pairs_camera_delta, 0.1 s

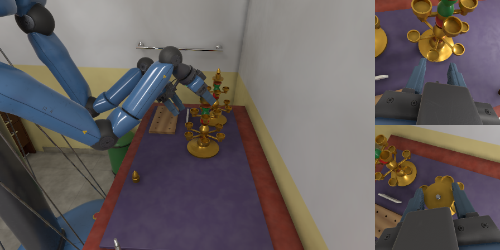R 78 -106 797, 59 47 66, 45 49 -75, 55. L -38 -65 880, 59 79 16, -43 48 -77, 44. Base. Camera 596, 2 -84 -54

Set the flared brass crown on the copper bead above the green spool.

R: position x=+0 y=+1 z=+1 grip=+11 | L: position x=+0 y=+0 z=+0 | base forward=+0 left=+0 turn_left=+0.0
